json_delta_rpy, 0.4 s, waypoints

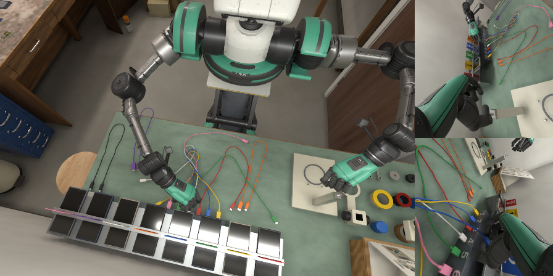R 589 -109 118, 47 2 -88, 0 100 3, 10, tips 18 29 107, 19 64 107, 6 43 71, -10 40 63, -21 40 56. L 442 359 231, 33 16 -93, -42 91 0, 14, tips 17 -27 106, 17 -67 108, 7 -44 74, -10 -40 66, -21 -39 60. Base. Camera 668 -9 909, -41 -9 -91, -20 98 0

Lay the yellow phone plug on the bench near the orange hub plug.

{"right": {"position": {"x": -11.1, "y": 0.4, "z": 28.8}, "rotation": {"roll": -0.1, "pitch": 0.2, "yaw": 0.0}, "grip": 0.15, "thumb": {"thumb_x": -0.7, "thumb_y": -3.1, "thumb_z": -0.3}, "index": {"index_x": -1.3, "index_y": 4.1, "index_z": 0.5}, "middle": {"middle_x": 0.0, "middle_y": -0.5, "middle_z": 2.4}, "ring": {"ring_x": -0.1, "ring_y": -0.3, "ring_z": 2.4}, "little": {"little_x": 0.2, "little_y": -0.2, "little_z": 1.8}}, "left": {"position": {"x": 0.0, "y": 0.3, "z": -0.1}, "thumb": {"thumb_x": 0.0, "thumb_y": 0.1, "thumb_z": 0.0}, "index": {"index_x": 0.4, "index_y": 0.2, "index_z": -0.2}, "middle": {"middle_x": 0.0, "middle_y": 0.1, "middle_z": -0.2}, "ring": {"ring_x": 0.7, "ring_y": 0.0, "ring_z": -0.4}, "little": {"little_x": 0.3, "little_y": 0.0, "little_z": -0.5}}, "base": {"forward": -0.4, "left": 0.0, "turn_left": 0.0}}
